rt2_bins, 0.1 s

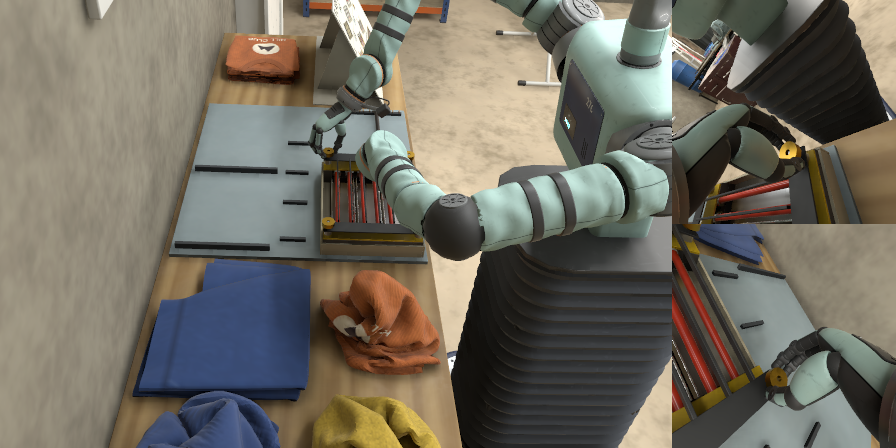R 528 -240 83, 0 0 -100, 93 37 1, 18, tips 10 21 104, 20 51 105, 5 51 105. L 345 0 83, 0 0 -100, 93 38 0, 17, tips 14 -24 104, 20 -54 105, 5 -55 105. Base. Camera 562 979 927, -4 -75 -66, -100 1 5

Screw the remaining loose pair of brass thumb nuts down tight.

0 128 128 128 128 128 88 241 126 123 129 128 130 129 128 131 129 128 128 128 127 129 87 243 129 132 129 128 124 129 128 125 129 128 128 128
